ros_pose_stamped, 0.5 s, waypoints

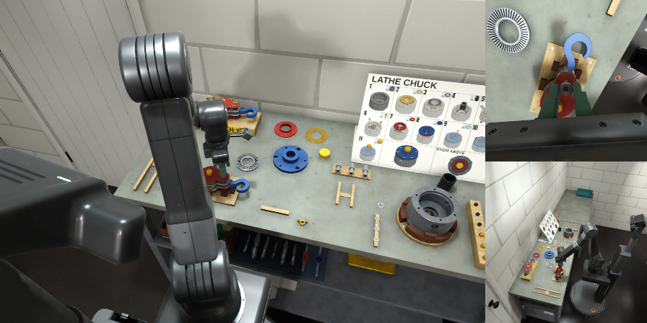R 430 88 111, 0 0 -100, -91 -41 0, 21. Base. Camera -203 -214 921, 63 23 -75, 28 -96 -7
pose: {position: {x: 0.4303, y: 0.0883, z: 0.1106}, orientation: {x: -0.840, y: 0.542, z: 0.003, w: 0.001}}
gripper: {position: 0.0205}
base: {forward: 0.0000, left: 0.0000, turn_left: 0.000}

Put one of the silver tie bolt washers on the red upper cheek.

pose: {position: {x: 0.4305, y: 0.0874, z: 0.0914}, orientation: {x: -0.838, y: 0.546, z: -0.001, w: 0.001}}
gripper: {position: 0.0119}
base: {forward: -0.0002, left: -0.0001, turn_left: 0.000}
